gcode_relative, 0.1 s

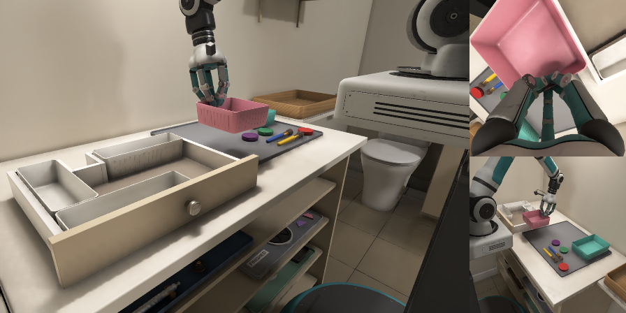R 519 158 955, -30 1 -96, 96 -2 -30, 9, tips 0 -7 146, 11 -3 148, 8 12 147, -8 12 146, -11 -3 148. Base. Camera -16 703 1103, 59 -71 -38, -76 -65 4

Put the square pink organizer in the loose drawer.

G91 G1 X-0.6 Y0.2 Z0.1 A0.0 B0.0 C-0.2 S0.0
M100 (index) 1.1 0.0 0.4
